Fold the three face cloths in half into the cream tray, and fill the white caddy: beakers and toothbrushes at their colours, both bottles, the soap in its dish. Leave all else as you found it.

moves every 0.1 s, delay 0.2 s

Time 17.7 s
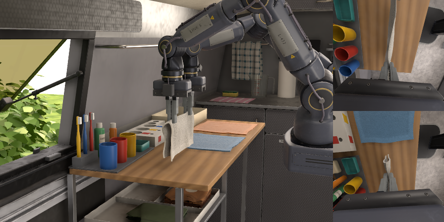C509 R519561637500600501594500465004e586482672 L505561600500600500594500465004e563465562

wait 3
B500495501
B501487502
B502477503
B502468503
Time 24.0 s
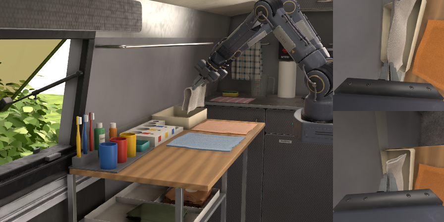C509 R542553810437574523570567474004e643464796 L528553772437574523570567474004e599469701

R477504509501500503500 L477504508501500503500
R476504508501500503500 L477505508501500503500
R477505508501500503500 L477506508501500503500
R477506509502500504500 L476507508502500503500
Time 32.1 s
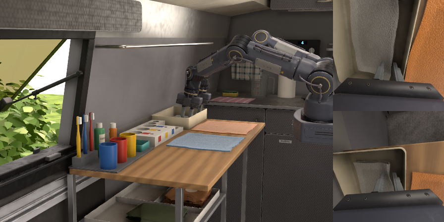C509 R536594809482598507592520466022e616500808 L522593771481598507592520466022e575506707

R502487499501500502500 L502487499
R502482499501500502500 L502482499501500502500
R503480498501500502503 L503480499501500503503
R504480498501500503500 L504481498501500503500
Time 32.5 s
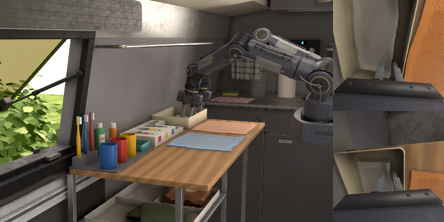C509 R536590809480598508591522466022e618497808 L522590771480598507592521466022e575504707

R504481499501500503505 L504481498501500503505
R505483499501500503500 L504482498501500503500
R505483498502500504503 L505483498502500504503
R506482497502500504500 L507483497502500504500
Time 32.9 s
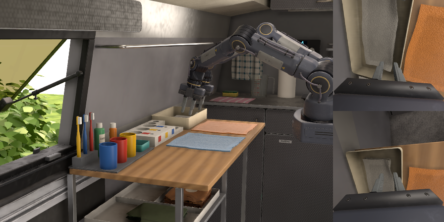C509 R537582808476597509591526466027e621491808 L523581771476597509591526466027e578497704

R507483496501500503500 L507483497501500503500
R505489498 L504489499
hold
hold
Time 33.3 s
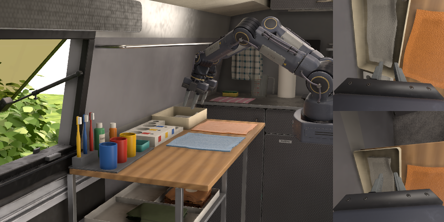C509 R540575807471595511589531467030e626484808 L526574770471595511589531467030e581490701

L501499499
R501499498 L501499497
R502500490 L501499490500500499500
R502501481499500498503 L502500480499500498503
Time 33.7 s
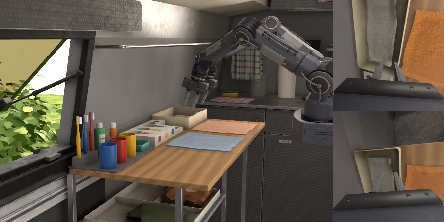C509 R539575807471595511589531467030e627484808 L526574770471595511589531467030e581489701

R502500474499500497500 L502501473499500498500
R502500471499499497505 L501501470499500498505
R503501468 L502501466499500497500
R503502465499500498500 L502501463499500497506e497495472
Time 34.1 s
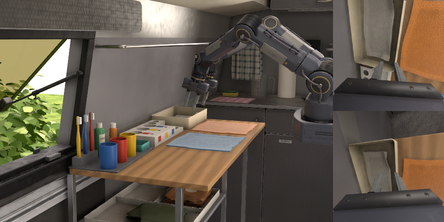C509 R540575799474596510590528466035e625483805 L526575761473596510590528466030e581487696

R503501463499500497500 L502501461499500497500
R503501461499500497503e490504485 L501501459499500497500
R503501459499500497500 L501501458499500497500
R503501458499500497500 L502501456499500497503
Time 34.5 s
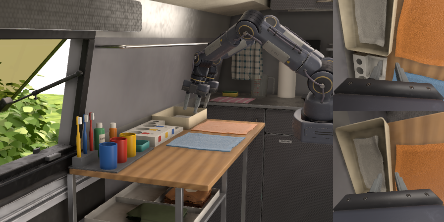C509 R541576783478597509591524467038e622483798 L526576744478597508591524466037e580484684

R503501457499500498500 L502502454499500497500
R504502457499500498504 L502502455499500498500
R504502457499500497500 L502502454499500497500
R503502457498500497500 L502502454499500497503
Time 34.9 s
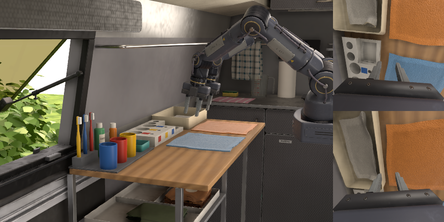C509 R542577765481598507592520466042e618484790 L527577725482598507592520466040e582481671

R503502458498500498500 L502502456499500497500
R504502459499500498503 L503502457498499497500
R505502460499500497500 L503502459
R504503462 L503503461499500498504
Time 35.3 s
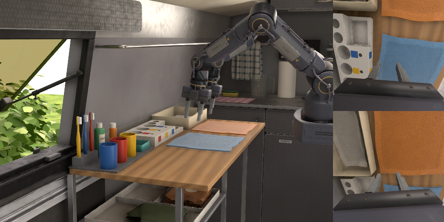C509 R543578746486599505593515466045e614486779 L527578705486599506593515466043e586479659

R504503466499500498500 L503502464499500497500
R504503468499499497503 L504503466499500497500
R504503472498499497500 L504503470499500497500
R505504475498500498500 L504503474498500497503
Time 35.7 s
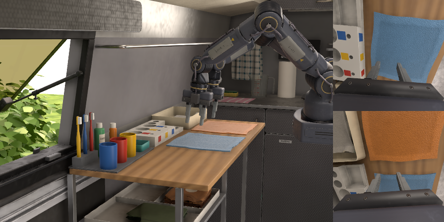C509 R544580730490599504593511466048e611490769 L528580688490599504593511466047e589478651

R505504478499500498500 L504504478498500497500
R505505481499500498500 L504505481499500498500
R505509485499500498500 L505509484499500498500
R505513488499500498503 L505513487499500498500
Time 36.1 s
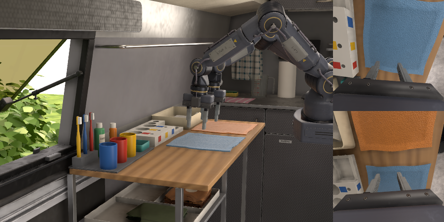C509 R546582719494600502594507466048e609494762 L529582677494600502594506466050e591479646

R506518489499500498500 L505518489499500498500
R505521490499500498500 L505521490499500498500
R504520493499500498500 L504520493499500498500
R503518495499500498500 L503517495499500498500
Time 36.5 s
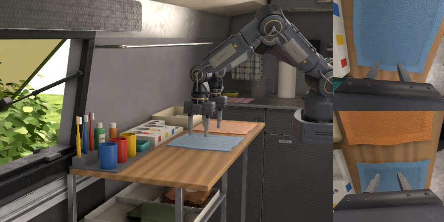C509 R548588713497600501594503466051e607499757 L531589671497600501594503465050e589481644

R502512498 L502512498
R502508500 L502508500e495508497
R501505501 L502505501
R501505501 L501504500
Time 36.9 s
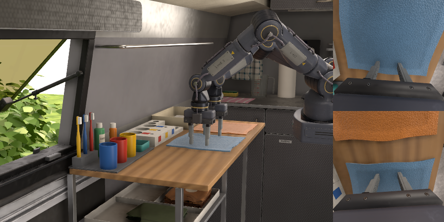C509 R548595711500600500594500466051e606505755 L532596669500600500594500465050e586486644

R501504501 L501503501
R501502501500500500497 L501503501
R501502501500500500496
R501502501500500500509
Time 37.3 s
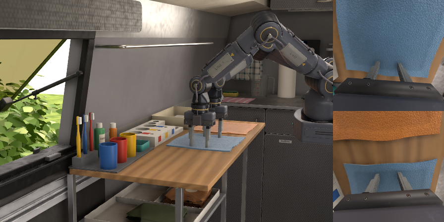C509 R548597711499600500594501466051e605506755 L532597669500600500594501465050e585487643

hold
hold
hold
hold
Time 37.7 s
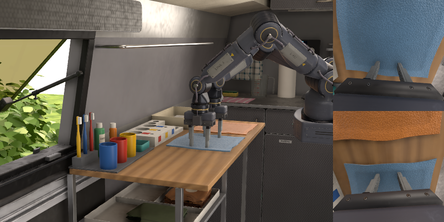C509 R548597711500600500594500466050e605506755 L532597669500600500594500465050e585487643

R501502501500500500491 L501503500500500500490
L501503501500500500490
L501502501500500500490
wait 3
R502502501500500500492 L502503500500500500493
hold
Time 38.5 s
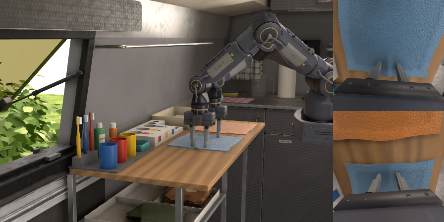C509 R548597711500600500594500466041e605506755 L532597669500600500594500465040e585487643

hold
hold
R501502501500500500492 L502502500500500500491
hold
hold
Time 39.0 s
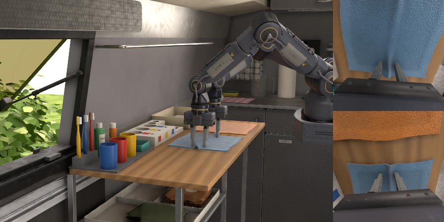C509 R548597711500600500594500466033e605506755 L532597669500600500594500465034e585487643

hold
R502502501500500500492 L502503500500500500492
hold
hold
hold
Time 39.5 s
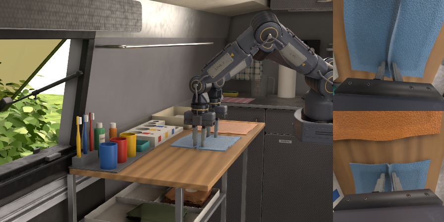C509 R548597711500600500594500466018e605506755 L532597669499600500594501465018e585487643

R501502501501500500491 L502503500500500500491
hold
R501502501
hold
R501502501500500500495
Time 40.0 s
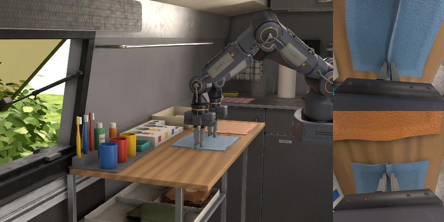C509 R548597711500600500594500466009e605506755 L532597669499600500594501465009e585487643

R501502501500500500495
hold
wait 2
R501502501500500500490
hold
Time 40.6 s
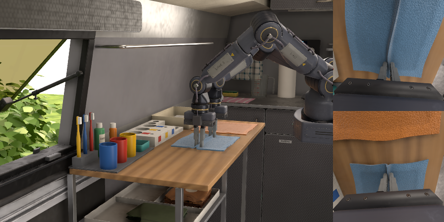C509 R548597711500600500594500466005e605506755 L532597669499600500594501465009e585487643

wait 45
R500498502 L502498500500500499500
R500493502 L503494500
R500489502 L503489500500500499495
R501485501 L502485500
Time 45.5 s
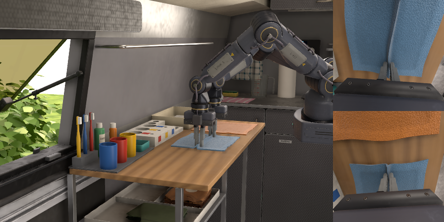C509 R548597711500600500594500465004e605506755 L532597669500600500594500465008e585487643

R501483501 L502483500
R501482501 L502482501
R501480501 L501480501
R501477502500499501500 L501477501500500501500
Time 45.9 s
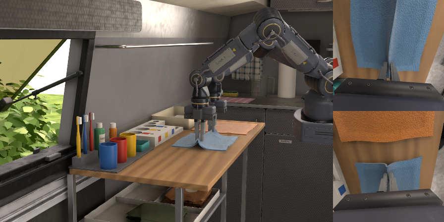C509 R548590711500600500594500465004e606503756 L532590669500600501594500465005e588484643

R501472502 L501473502
R503470503501500501500e505488504 L502470503500500501500
R502469504501500502500 L501468503500500502500
R502468504 L501467504
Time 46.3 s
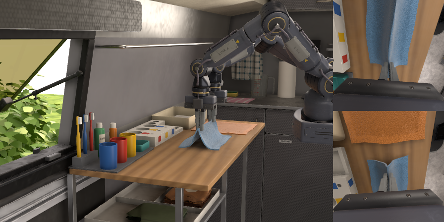C509 R548580712499600500594501466004e608498757 L532580670500600501594501465004e592479643

R502469504500500501500 L502469504501500501500
R502472503500500501500 L501471503501500501500
R502477503501500501500 L501477502500500502500
R502481502501500502500 L501481502500500502500
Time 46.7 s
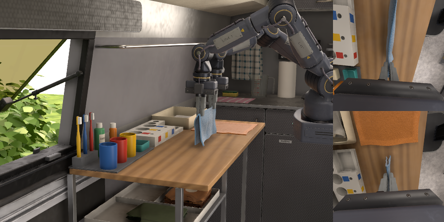C509 R548566714496600501594504466004e611491759 L532567671498600502594503465004e598473643

R502489502 L502489502
hold
hold
hold
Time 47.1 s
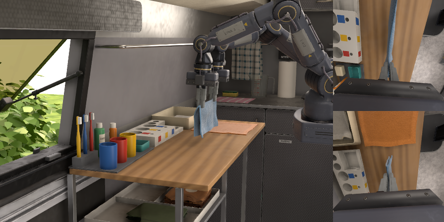C509 R548560714495600502594506466004e613487759 L533560672496600502594504465004e602470644

L501499500
hold
hold
R502499502 L501499501
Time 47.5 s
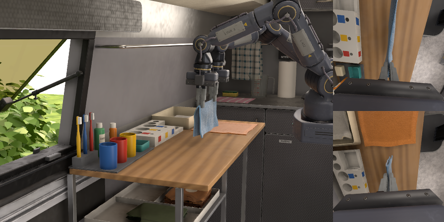C509 R548560714495600502594506466004e613487759 L532560672496600502594504465004e602470644

hold
hold
hold
hold
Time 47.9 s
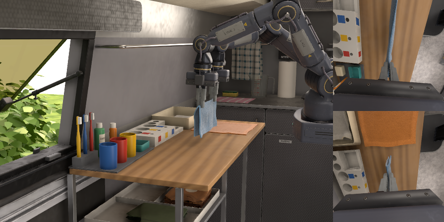C509 R548560714495600502594506466004e614487760 L532560672496600502594504465004e602470644

hold
hold
hold
hold
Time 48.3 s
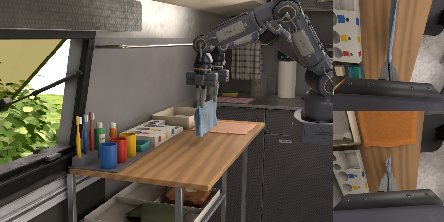C509 R548560714495600502594506466004e614487760 L532560672496600502594504465004e602470644

hold
hold
hold
hold
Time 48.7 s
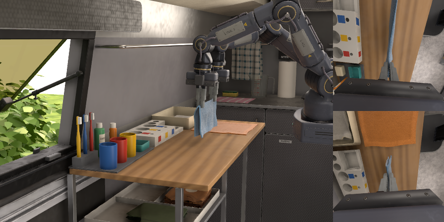C509 R548560714495600502594506466004e614487760 L532560672496600502594504465004e602470644

hold
hold
hold
hold
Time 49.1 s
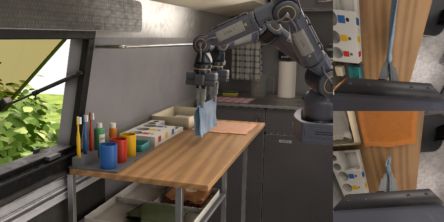C509 R548560714495600502594506466004e614487760 L532560672496600502594504465004e602470644

R503498511501500502500 L504498510501500503500
R506498521502500504500 L506497520502500505500
R508497528502500505500 L507496527501500506500
R508496531502500506500 L508496530501500506500
R509496533502500506500 L509496533502500506500
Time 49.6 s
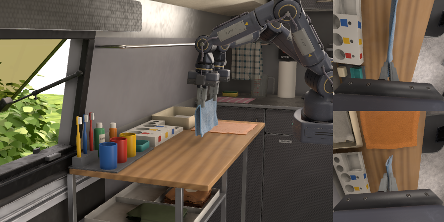C509 R549560718492600503594509466004e615484763 L533560676493600503594508466004e603469645

R510496535502500505500 L510495535502500505500
R510495538502500505500 L510495538502500505500
R511495541502500505500 L510496540502500506500
R511495542502500505500 L511496541502500506500
